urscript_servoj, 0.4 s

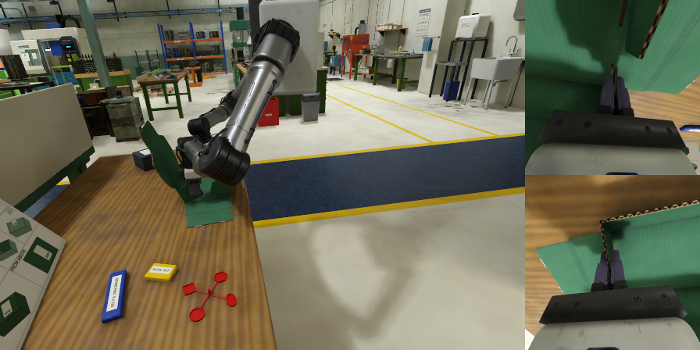R joints 37 25 -77 104 53 -96 60, 339 -70 861, -21 -5 -98, -24 97 0, 2. L joints 28 42 -67 113 39 -85 77, 364 188 852, 5 1 -100, -24 97 0, 2. Torso joints 472. Base. Camera 76 1099 1332, 3 -90 -43, -100 -1 -6
servoj([0.6508, 0.4408, -1.3365, 1.8164, 0.9233, -1.6762, 1.0488]) # right
rq_move(249) # right
servoj([0.4857, 0.7375, -1.1730, 1.9726, 0.6735, -1.4766, 1.3488]) # left
rq_move(248) # left
set_torso([0.472])
set_base([0.000, 0.000, 0.0000])

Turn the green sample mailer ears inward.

servoj([0.6147, 0.4497, -1.3760, 1.8007, 0.6960, -1.5107, 1.0635]) # right
rq_move(246) # right
servoj([0.4542, 0.7212, -1.1927, 1.9260, 0.6832, -1.4405, 1.3226]) # left
rq_move(245) # left
set_torso([0.471])
set_base([0.000, 0.000, 0.0001])
